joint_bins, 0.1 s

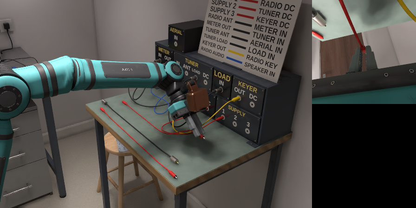R joints 8 15 89 -46 79 101, 784 -256 102, -7 -71 -70, 99 -13 3, 11. Camera 15 -841 688, 62 64 -45, 72 -70 -1

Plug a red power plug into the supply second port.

131 126 129 134 114 121 1
